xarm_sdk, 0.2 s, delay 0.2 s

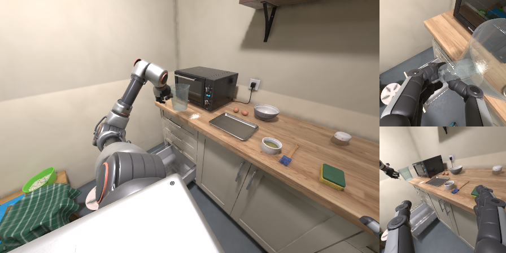R 495 -50 1099, 46 88 -13, 86 -48 -19, 126, tips 0 -75 145, 23 74 147, 0 74 147, -23 74 147. L 326 791 1098, 29 62 -73, 91 -42 0, 4, tips 0 10 144, 23 -1 144, 0 -12 147, -23 -5 145. Base. Head 60 34. Camera 93 78 1395, 41 72 -57, 87 -50 0
right.set_servo_cartesian([494.7, -50.1, 1099.0, -124.1, -76.6, 5.8])
right.set_gripper_position(850)
right.move_thumb(0.0, -75.3, 145.1)
right.move_index(23.0, 73.6, 146.7)
right.move_middle(0.0, 73.6, 146.7)
right.move_ring(-23.0, 73.6, 146.7)
left.set_servo_cartesian([325.7, 791.3, 1097.6, -179.9, -43.1, 64.9])
left.set_gripper_position(30)
left.move_thumb(0.0, 9.9, 143.8)
left.move_index(23.0, -0.6, 144.1)
left.move_middle(0.0, -12.2, 146.7)
left.move_ring(-23.0, -5.2, 145.5)
base.move(0.0, 0.0, 0.0)
head.move(60.2, 34.5)

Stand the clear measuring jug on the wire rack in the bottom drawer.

right.set_servo_cartesian([495.0, -51.1, 1098.8, -124.0, -76.6, 5.7])
left.set_servo_cartesian([326.6, 790.5, 1098.3, -180.0, -43.2, 65.0])
left.set_gripper_position(0)
left.move_thumb(0.0, -14.3, 130.0)
left.move_index(23.0, 4.8, 141.5)
left.move_middle(0.0, 10.7, 135.7)
left.move_ring(-23.0, 11.6, 136.5)
base.move(-9.4, -2.0, 9.9)
